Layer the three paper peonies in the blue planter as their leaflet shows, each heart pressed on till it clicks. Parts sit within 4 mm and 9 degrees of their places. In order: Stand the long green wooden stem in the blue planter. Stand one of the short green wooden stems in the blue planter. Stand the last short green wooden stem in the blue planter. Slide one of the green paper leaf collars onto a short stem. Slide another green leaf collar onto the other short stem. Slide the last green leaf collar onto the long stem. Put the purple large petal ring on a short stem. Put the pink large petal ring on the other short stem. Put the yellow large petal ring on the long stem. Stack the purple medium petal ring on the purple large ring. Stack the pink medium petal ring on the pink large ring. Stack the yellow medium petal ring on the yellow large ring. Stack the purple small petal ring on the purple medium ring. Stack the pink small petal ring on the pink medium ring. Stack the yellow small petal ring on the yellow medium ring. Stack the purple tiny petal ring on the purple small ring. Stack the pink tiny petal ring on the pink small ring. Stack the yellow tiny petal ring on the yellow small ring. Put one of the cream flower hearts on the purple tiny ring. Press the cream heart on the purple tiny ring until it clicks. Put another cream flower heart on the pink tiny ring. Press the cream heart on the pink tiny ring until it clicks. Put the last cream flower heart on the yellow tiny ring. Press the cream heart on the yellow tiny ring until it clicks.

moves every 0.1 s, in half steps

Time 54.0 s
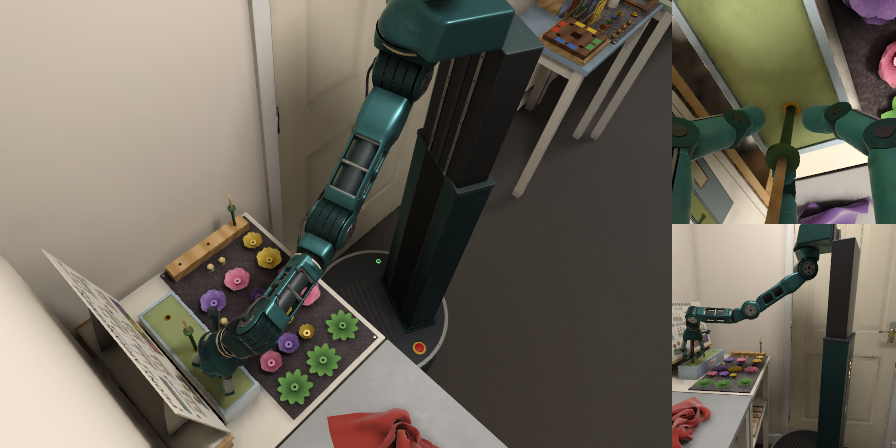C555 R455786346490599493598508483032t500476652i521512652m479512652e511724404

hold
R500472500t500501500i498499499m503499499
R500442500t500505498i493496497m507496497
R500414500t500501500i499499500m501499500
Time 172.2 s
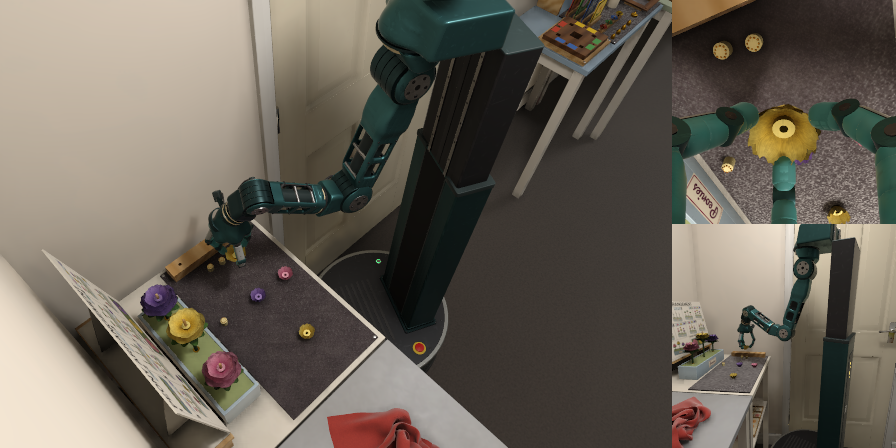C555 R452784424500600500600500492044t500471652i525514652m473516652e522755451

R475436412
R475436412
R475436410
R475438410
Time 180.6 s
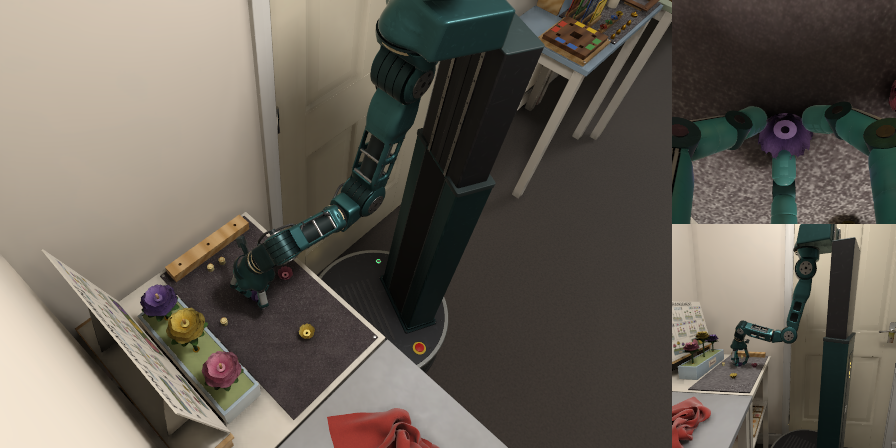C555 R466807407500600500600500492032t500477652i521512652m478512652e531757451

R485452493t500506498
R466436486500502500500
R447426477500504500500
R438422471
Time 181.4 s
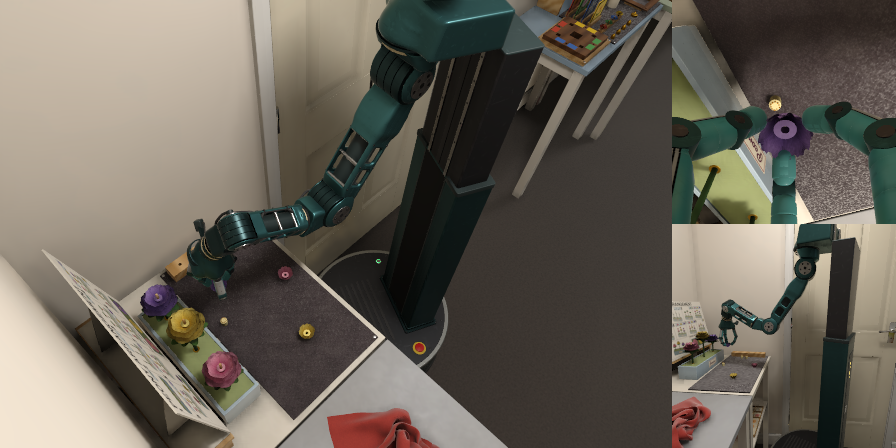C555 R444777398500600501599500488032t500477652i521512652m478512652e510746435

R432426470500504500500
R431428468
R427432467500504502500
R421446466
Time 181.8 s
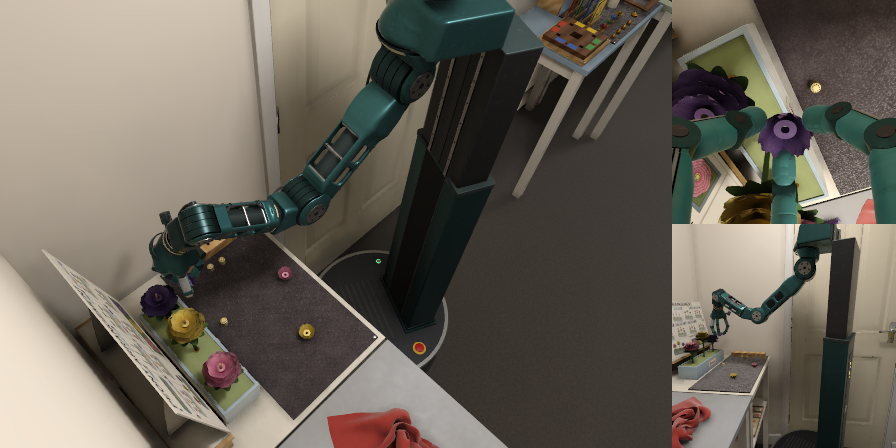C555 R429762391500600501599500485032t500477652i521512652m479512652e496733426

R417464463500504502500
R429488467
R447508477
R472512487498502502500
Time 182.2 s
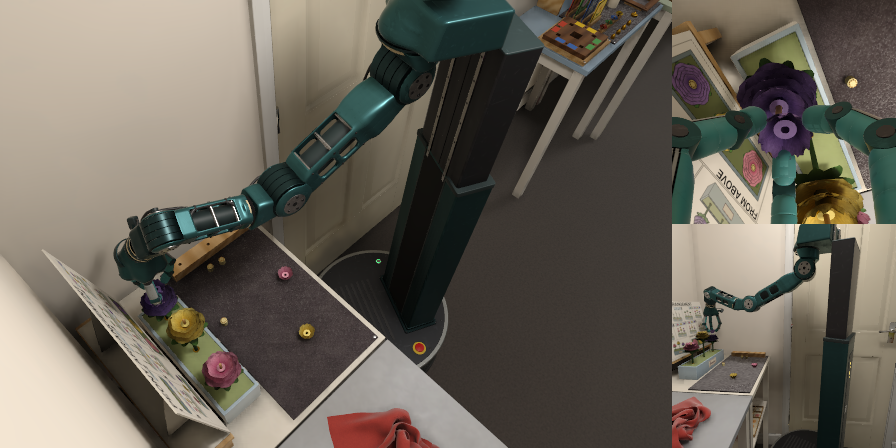C555 R416760385500600501599500484032t500477652i521512652m479512652e485717420

hold
R500502500
hold
hold
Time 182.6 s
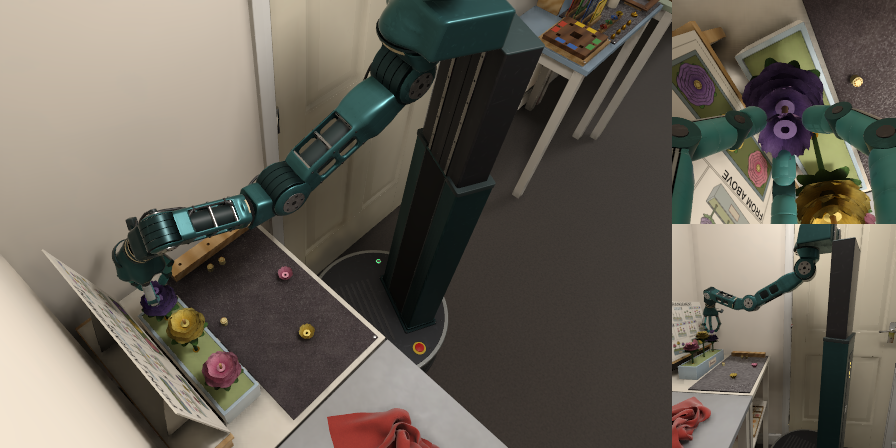C555 R415760385500600500599500483032t500477652i521512652m479512652e485716420

R500506500
R502510502
R502512502
R500512502
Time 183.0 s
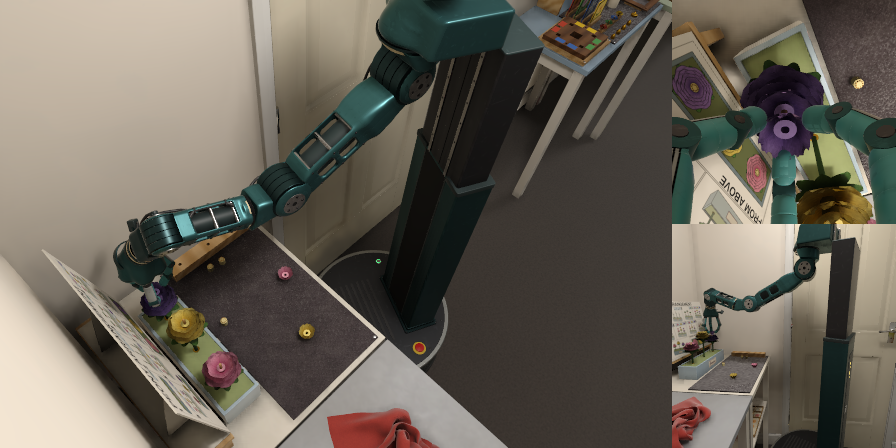C555 R415762385500600500599500483032t500477652i521512652m479512652e485717421

R500508500
hold
hold
hold
hold
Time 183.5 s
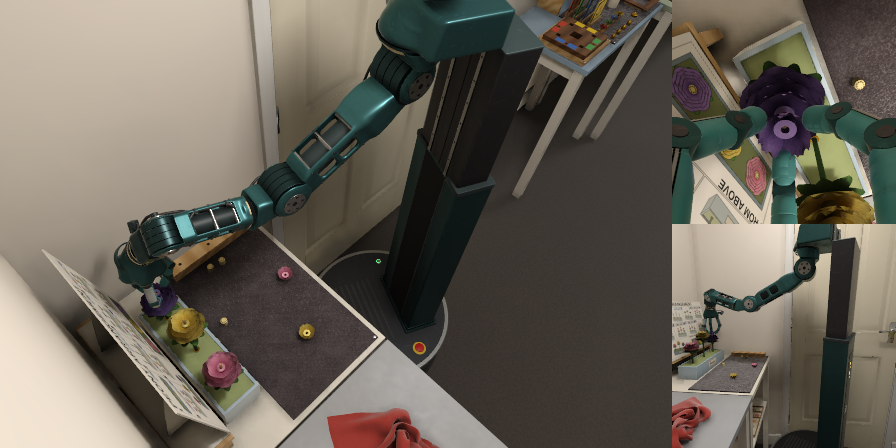C555 R415763385500600500599500483032t500477652i521512652m479512652e485717421

R500510500
R500520500
R502516500
hold
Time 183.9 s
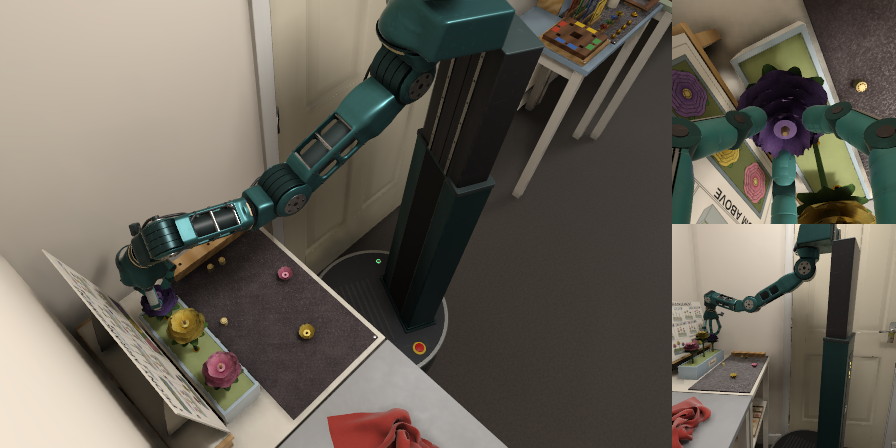C555 R415766385500600500599500483032t500477652i521512652m479512652e486718421

R500500500
hold
Rt500504498i493497497m507496497
Rt500501499i498499499m502499499
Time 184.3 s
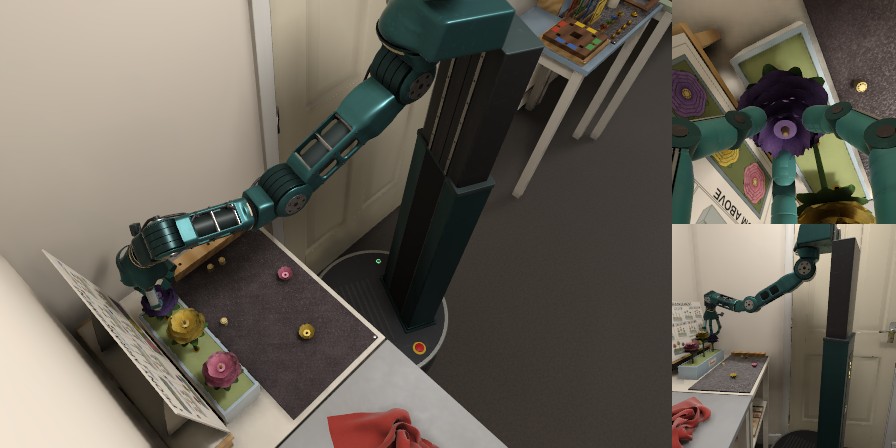C555 R415766385500600500599500483032t500477652i521512652m478512652e486718421

R502500500t500499500i501500500m499500500
Rt500499500i501501500m499501500
Rt500498500i502501500m498501500
Rt500498500i502501500m498501500
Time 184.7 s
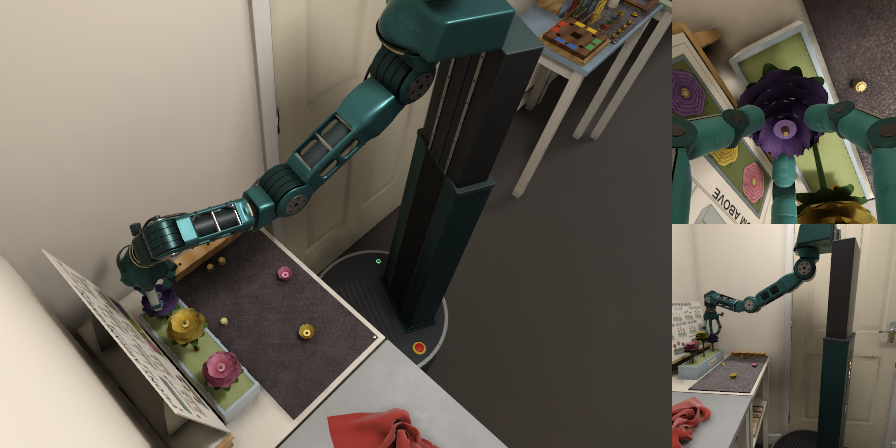C555 R416766385500600500599500483036t500475652i522513652m477513652e486718421

Rt500497500i503501500m498501500
Rt500497500
Ri502501500
Rt500498500
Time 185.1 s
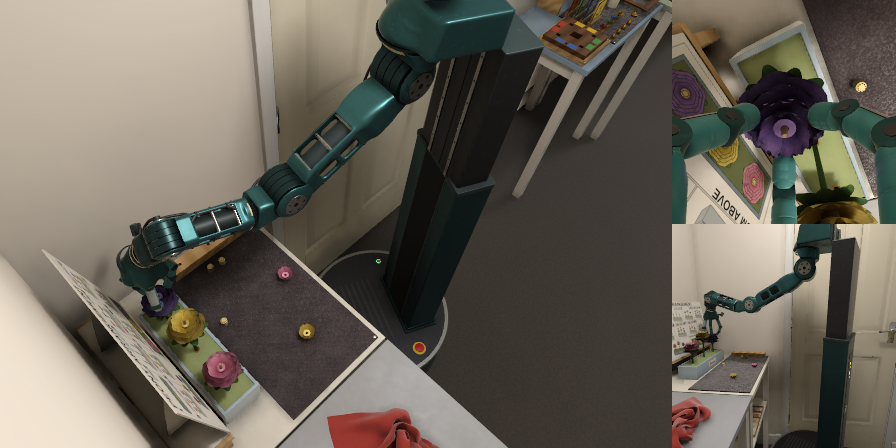C555 R416766385500600500599500483041t500471652i525514652m475515652e486718421

hold
hold
hold
Rm499500500
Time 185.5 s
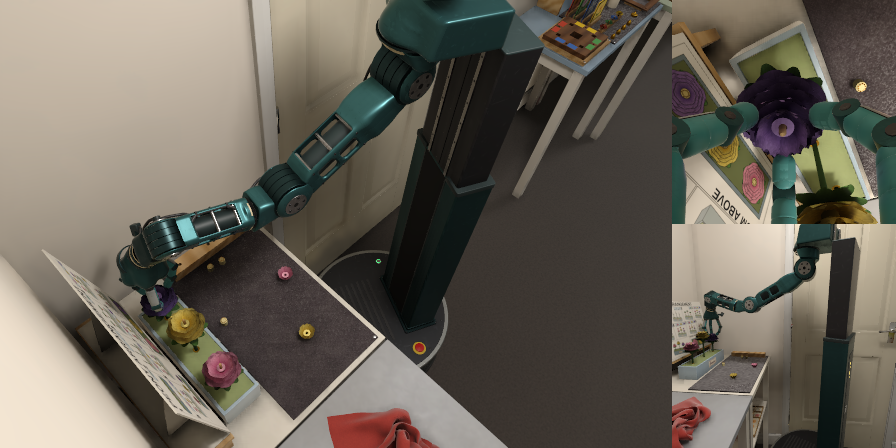C555 R416766385500600500599500483042t500470652i526515652m475515652e486718421

hold
hold
hold
hold
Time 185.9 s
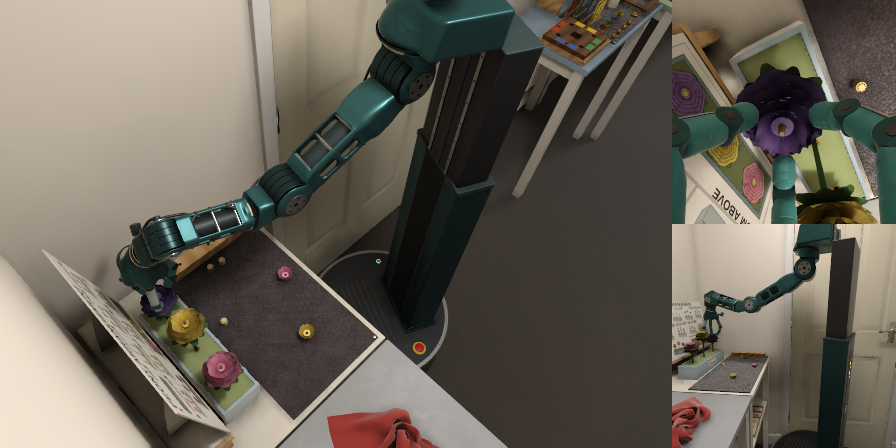C555 R416766385500600500599500483043t500470652i526515652m474515652e486718421

R507482507500498500500t500499500i501501500m499501500
R519468520
R544480540500496498500
R567506556500494498500
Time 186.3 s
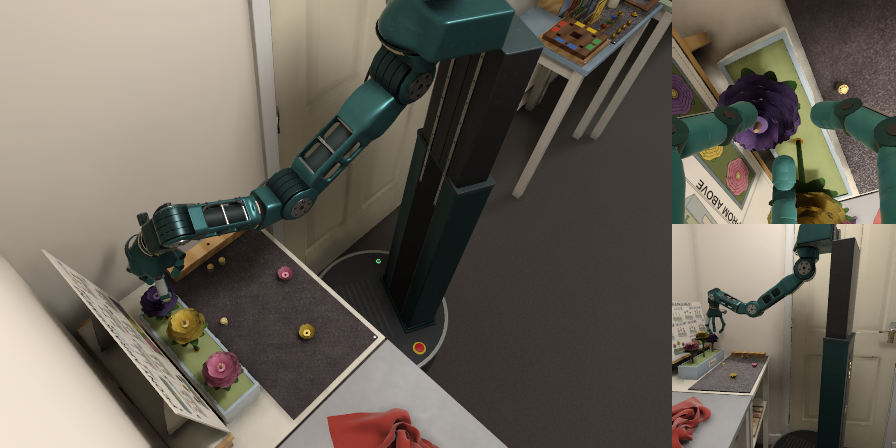C555 R422762391500600500599500485045t500469652i527515652m473515652e489724424

R581530559500494498500
R584544553500494498500
R585550547502494498500
R586554545502494498500
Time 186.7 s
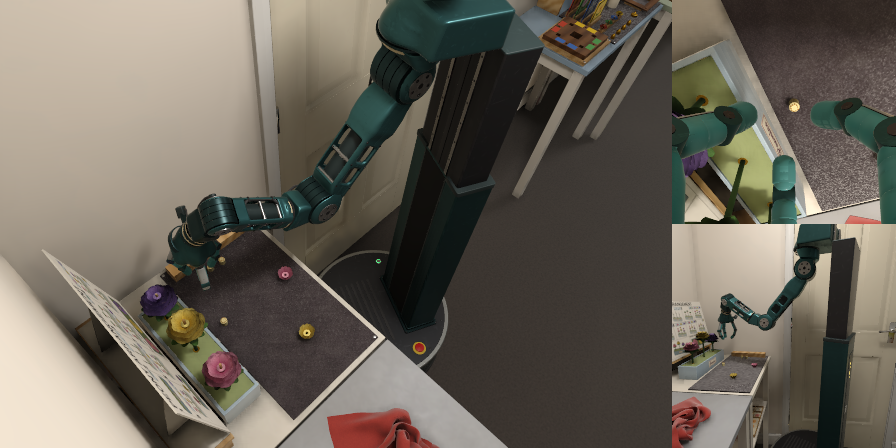C555 R438770401500600500599500489045t500469652i527515652m473516652e503742434

R584554545500494498500
R582554545500494498500
R582554545500494498500
R582556543500494500500
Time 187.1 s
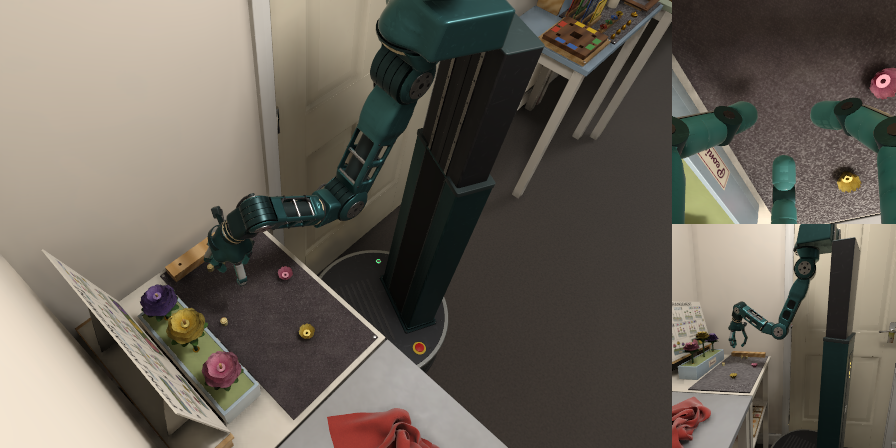C555 R455781410500600500600500494045t500469652i527515652m473516652e519753445

R582556543500494500500
R580556540500494498500
R582556541500494498500
R578554540500494500500
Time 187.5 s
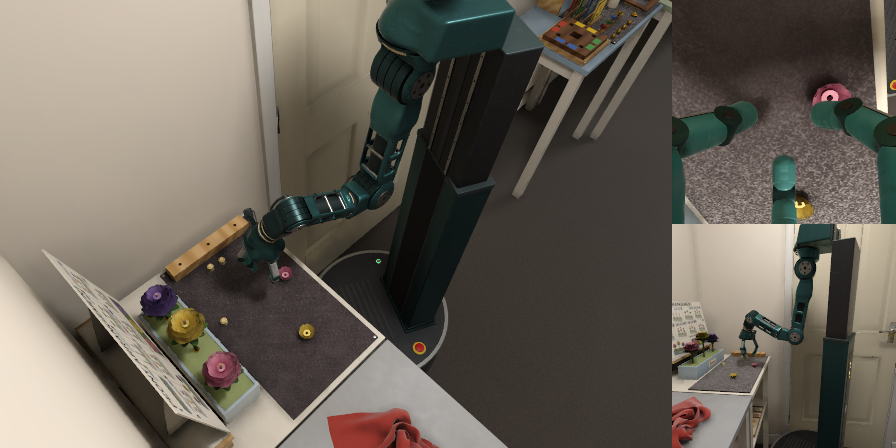C555 R475794420500600500600500499045t500469652i527515652m473516652e537758458

R565548534500494500500
R547540524
R524524512
hold
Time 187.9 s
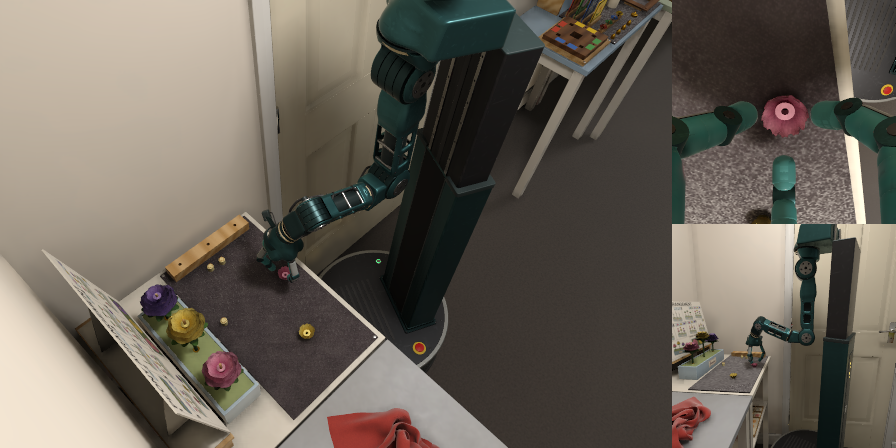C555 R483801424500600500600500501045t500469652i527515652m473516652e548759467

hold
R500500500
R500502500
R502514500
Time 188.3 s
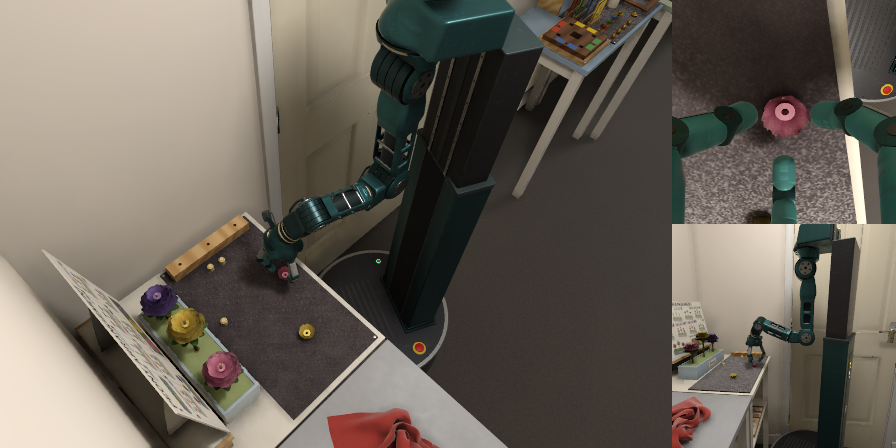C555 R483801424500600500600500501045t500469652i527515652m473516652e548759467

R500526500
R500530502
R500526502
R500516500
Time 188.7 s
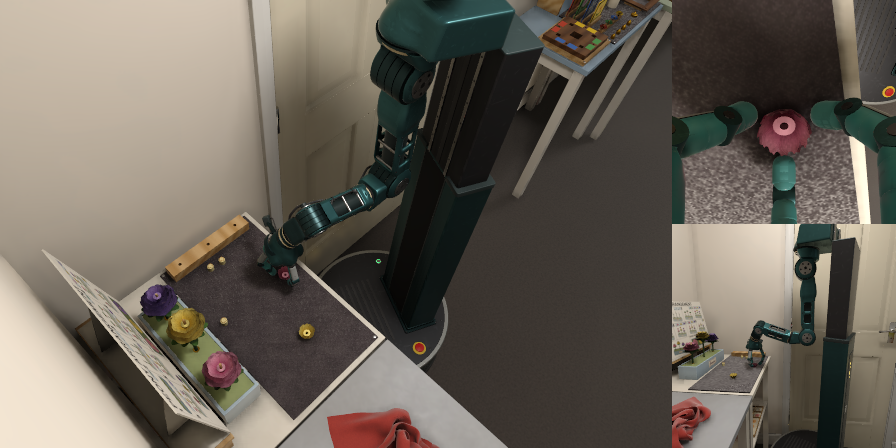C555 R483807424500600500600500501045t500469652i527515652m473516652e549759468

hold
hold
hold
Rt500504500i496498500m504498500
Rt500509500
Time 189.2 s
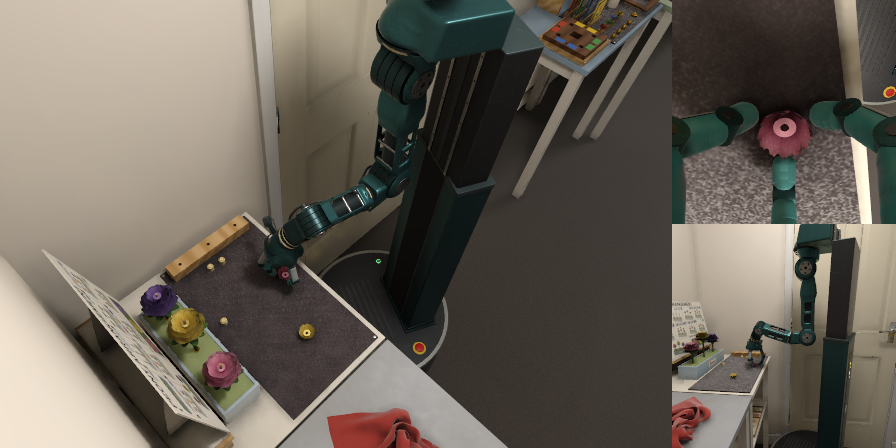C555 R483808424500600500600500501041t500472652i525514652m475515652e549759468

Rt500504500i496498500m504498500
Rt500504500i496498500m504498500
Ri496498500m504498500
Rt500499500i499500500m501500500
Rt500502499i496498498m504497498
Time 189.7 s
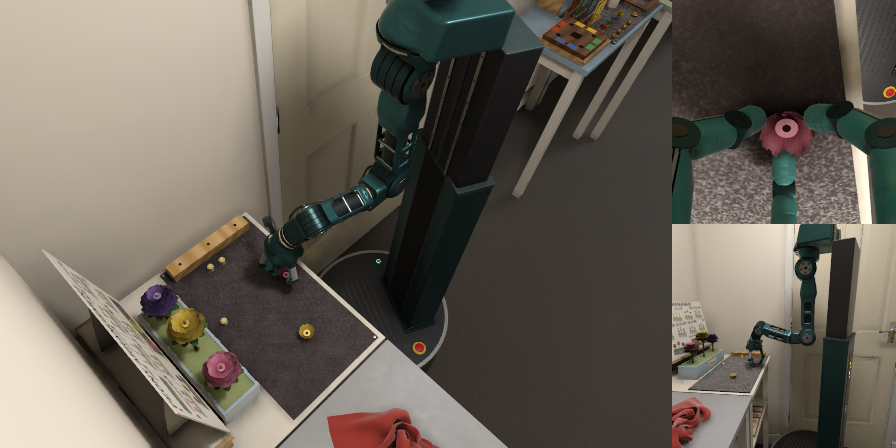C555 R483807424500600500600500501034t500476652i522513653m478513653e549759468

Rt500506498i492495496m509495496
R497488493t500507498i491495496m509495496
R493466483m509495496
R486448461502498500500
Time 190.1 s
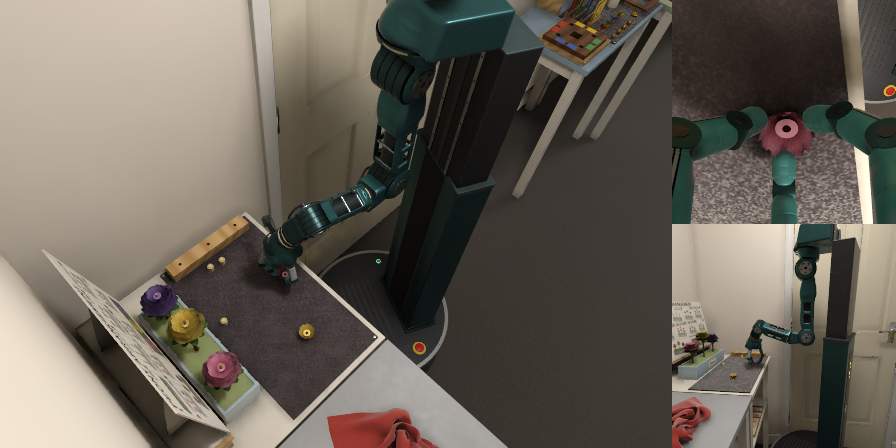C555 R482804423500600500600500501032t500477652i521512652m479512652e548759467

R479442435
R470440416500498498500
R467438407500496498500
R467438407
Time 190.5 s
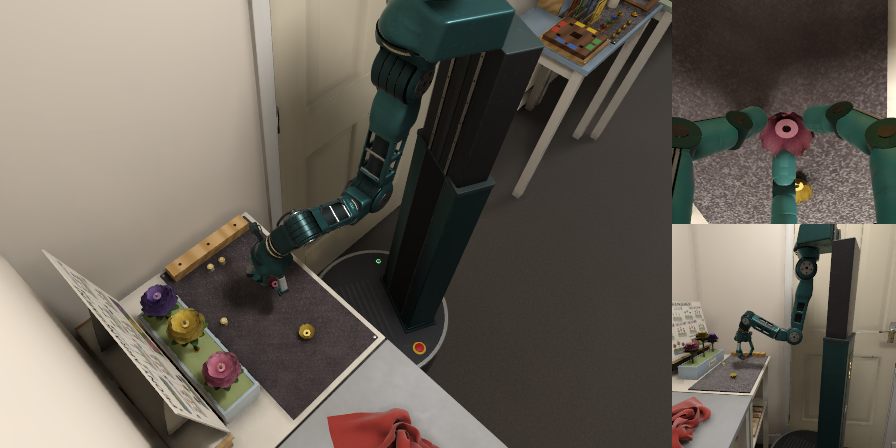C555 R477792407500600501600500503031t500477652i521512652m479512652e535758453

R467438407500496500500
R467440407
R467440407498498500500
R468440405498498500500
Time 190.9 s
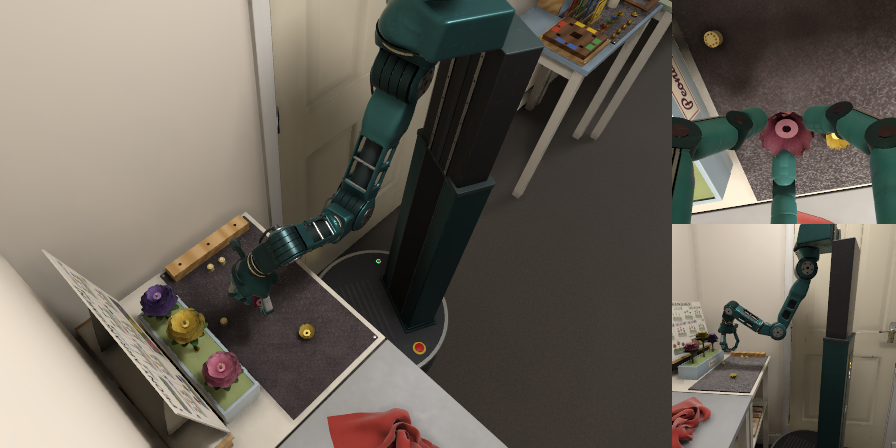C555 R470779387500600501600500505031t500477652i521512652m479512652e523751435

R468440405498496500500
R468442405500496500500
R468444405
R466446403498496502500
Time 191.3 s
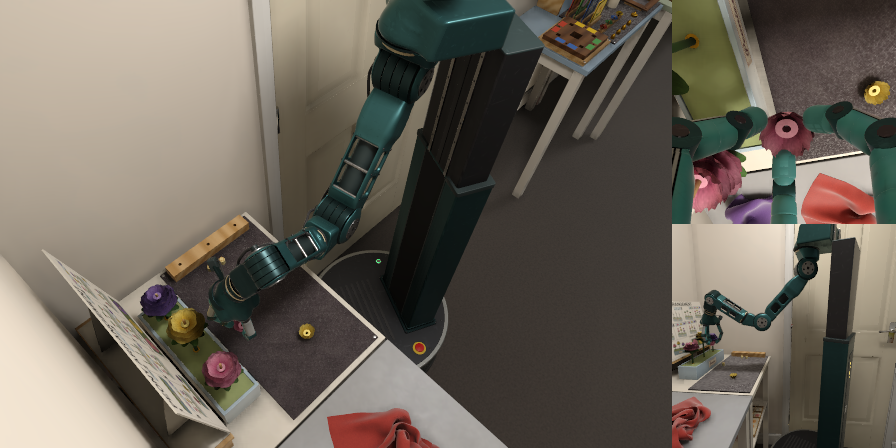C555 R464768369501600501600499507031t500477652i521512652m479512652e513737417

R466450403498496502500
R469466411
R476490429498498500500
R484506455
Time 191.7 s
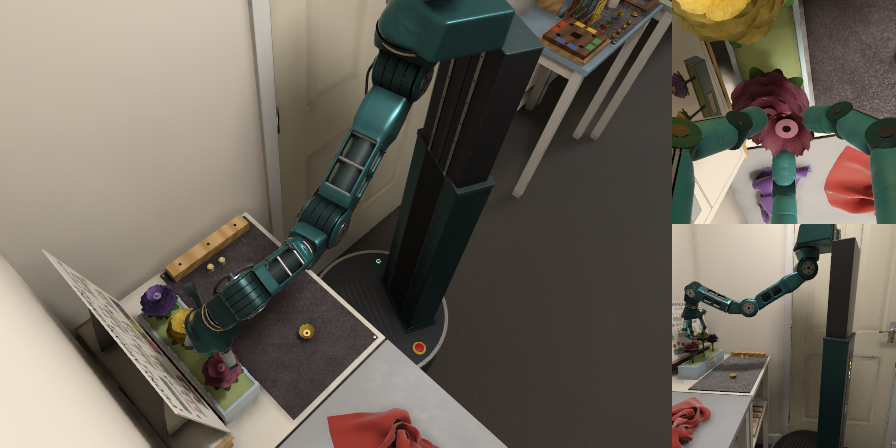C555 R457759350501600501600499509031t500477652i521512652m479512652e507720403

R493506481
hold
hold
hold
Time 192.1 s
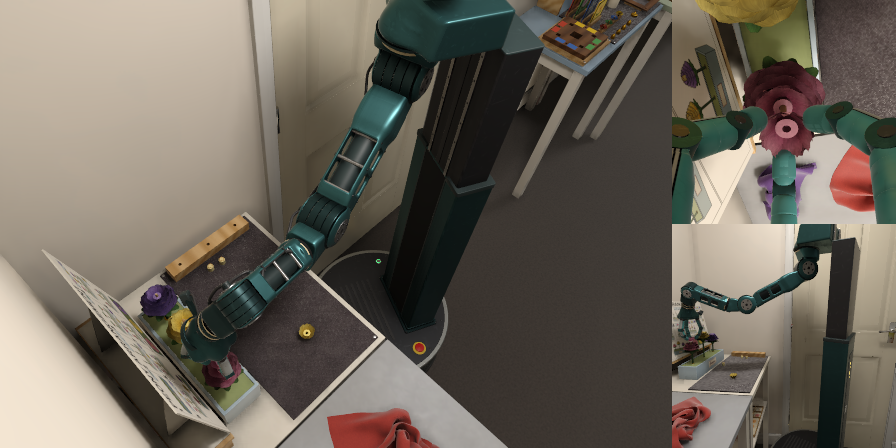C555 R456760345501600500600499509031t500477652i521512652m479512652e506717402

hold
R498500500
R496500499
R498500500m508496497
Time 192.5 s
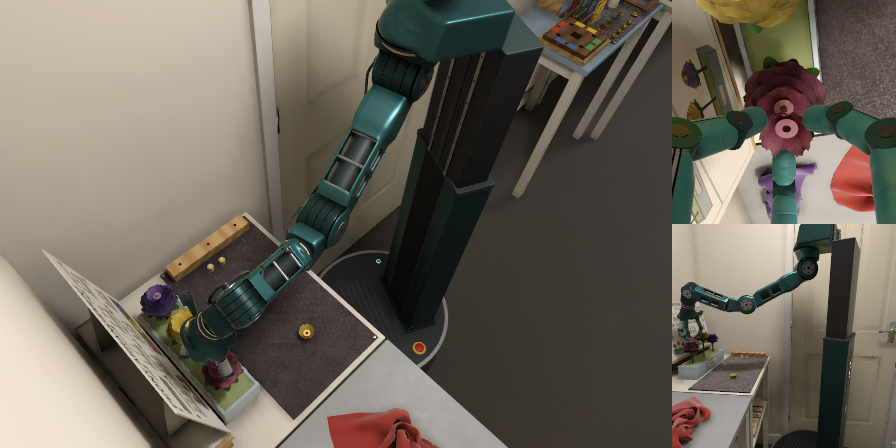C555 R455760345501600500600499509031t500477652i521512652m479512652e506717402

hold
hold
R498504500
R498508500
R498512500
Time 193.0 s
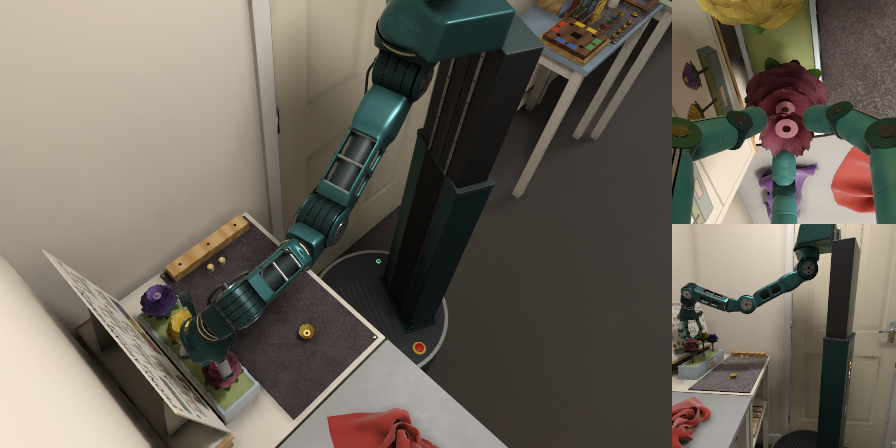C555 R455761345501600500600499509031t500477652i521512652m479512652e506717402

R500512500
hold
Rt500506497i491496497m509497497
Ri491496497m509497497
